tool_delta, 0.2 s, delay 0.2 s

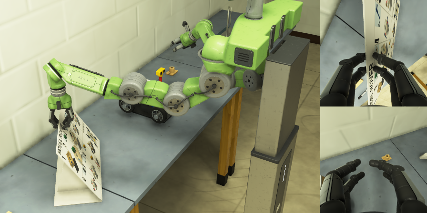R 97 1014 2255, -46 64 61, 79 0 61, 19, tips 18 -37 147, 18 -2 139, -18 31 147, -18 -31 147. L -401 1043 1538, 0 100 0, 99 0 12, 0, tips 18 4 145, 18 -12 146, -18 -11 146, -18 6 144. Base. Camera 1293, 0 53 85, 100 0 0

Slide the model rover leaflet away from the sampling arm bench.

R500500500500500500501t500499500i500501500m500501500r500500500 L507507500500500503500t501487492i500514495m500514495r500486493 B500500500
